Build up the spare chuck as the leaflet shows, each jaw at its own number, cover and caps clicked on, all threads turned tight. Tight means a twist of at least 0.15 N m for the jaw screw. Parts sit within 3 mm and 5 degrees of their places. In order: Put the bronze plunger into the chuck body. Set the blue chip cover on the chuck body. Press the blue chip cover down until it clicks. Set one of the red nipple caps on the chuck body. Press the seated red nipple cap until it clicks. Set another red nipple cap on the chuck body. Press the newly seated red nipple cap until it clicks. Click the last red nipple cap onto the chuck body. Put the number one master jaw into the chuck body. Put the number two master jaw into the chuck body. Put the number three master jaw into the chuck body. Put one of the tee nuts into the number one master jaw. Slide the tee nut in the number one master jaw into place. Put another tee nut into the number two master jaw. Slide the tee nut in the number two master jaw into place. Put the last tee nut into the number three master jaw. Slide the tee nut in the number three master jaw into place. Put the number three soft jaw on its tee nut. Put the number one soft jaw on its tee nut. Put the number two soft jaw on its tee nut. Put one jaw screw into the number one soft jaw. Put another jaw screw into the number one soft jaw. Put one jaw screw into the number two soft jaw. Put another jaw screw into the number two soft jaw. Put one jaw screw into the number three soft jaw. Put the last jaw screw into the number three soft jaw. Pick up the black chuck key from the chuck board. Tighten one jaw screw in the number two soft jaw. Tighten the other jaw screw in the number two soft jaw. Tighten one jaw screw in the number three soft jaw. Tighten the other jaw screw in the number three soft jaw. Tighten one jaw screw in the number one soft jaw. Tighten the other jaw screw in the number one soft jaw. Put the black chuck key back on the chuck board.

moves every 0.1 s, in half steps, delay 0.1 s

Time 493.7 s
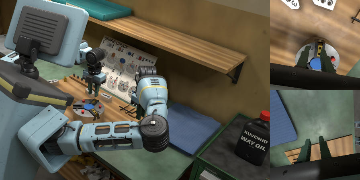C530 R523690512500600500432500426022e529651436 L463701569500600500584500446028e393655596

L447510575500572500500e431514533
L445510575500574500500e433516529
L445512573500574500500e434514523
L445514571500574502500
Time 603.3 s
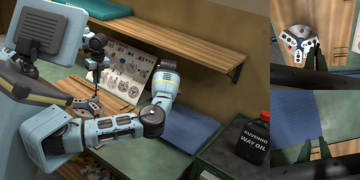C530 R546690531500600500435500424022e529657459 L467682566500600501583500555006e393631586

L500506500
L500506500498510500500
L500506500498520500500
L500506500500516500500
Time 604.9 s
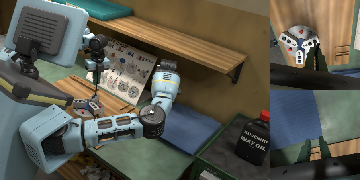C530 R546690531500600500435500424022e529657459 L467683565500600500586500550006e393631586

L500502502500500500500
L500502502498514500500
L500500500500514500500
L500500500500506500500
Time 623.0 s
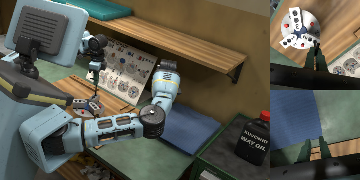C530 R546690531500600500435500424022e529657459 L467683566500600500514500599006e398649592

L500498498500404500500
L500500498500388500500e496486498
L500500498500382500500
L502500498500382500500e496482496
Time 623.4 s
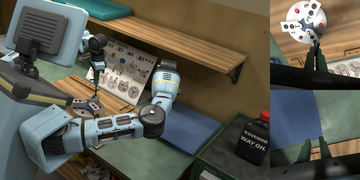C530 R546690531500600500435500424022e529657459 L467682565500600500452500588006e397647591

L502500498500382500500
L502500498500380500500e498480494
L502500498500382500500
L502500500500382500500e496480494
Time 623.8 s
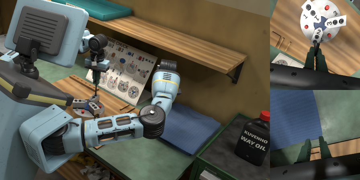C530 R547690531500600500435500424022e529657459 L467682565500600500401500517006e396643591

L502500502500380500500
L502500502500380500500e496480494
L502500502500382500500
L502500502500382500500e496478492
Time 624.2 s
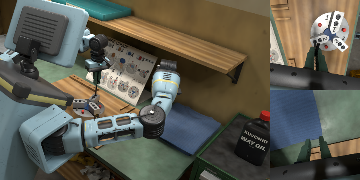C530 R546690531500600500435500424022e529657459 L468683565500600500425500434006e396639589

L502500502498380500500
L500498502498382500500e494474490
L498500502500380500500
L498500502500380500500
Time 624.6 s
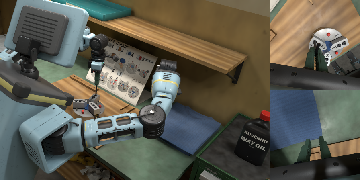C530 R547691531500600500435500424022e529657459 L468682565500600500505500400006e395634588

L500500502500382500500e494474488
L500500502500382500500
L498500502500382500500e494472486
L496500500500382500500
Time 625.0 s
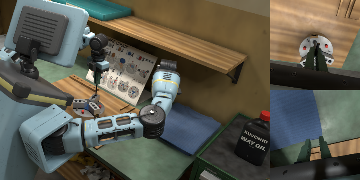C530 R547690531500600500435500424022e529657459 L468682566500600500581500441006e393629585

L498500500500382500500
L498502500500402500500e500494496
L500504500500428500500e500508506
L498506500500460500500
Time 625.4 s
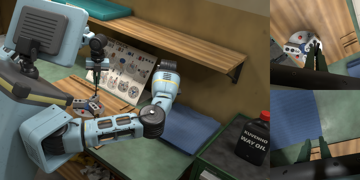C530 R546690531500600500435500424022e529657459 L467683566500600500598500520006e392625583

L500506500
L500506500500504500500
L500504500500514500500
L500502500500512500500
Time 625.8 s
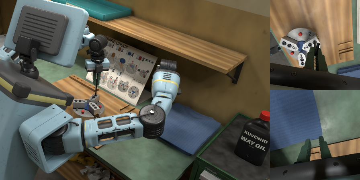C530 R546690531500600500435500424022e529657459 L467684566500600500593500536006e392627584

hold
L500500500
hold
L500500500500506500500
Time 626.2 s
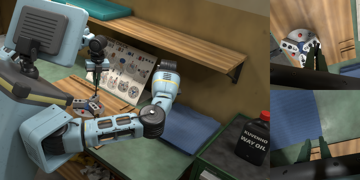C530 R546690531500600500435500424022e529657459 L467684566500600500595500531006e392627584

L500500500500544500500
L502500500500588500500
L502500500500610500500e506524512
L502502500500614500500
